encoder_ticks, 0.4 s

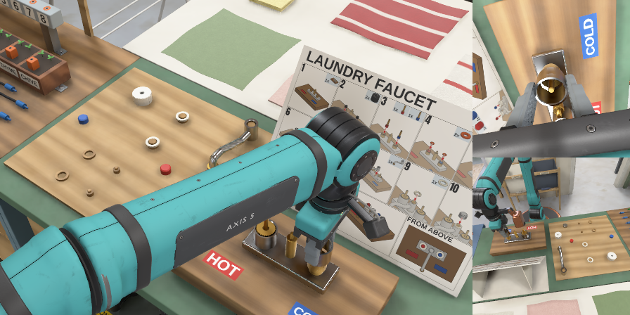R joints 23 -8 108 0 81 -106, 527 -202 123, -1 0 -100, -99 13 1, 40. Camera 4 -327 873, 61 32 -72, 47 -88 0
2314,1954,3275,2046,2965,845,40

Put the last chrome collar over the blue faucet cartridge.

2314,1958,3315,2046,2920,845,29
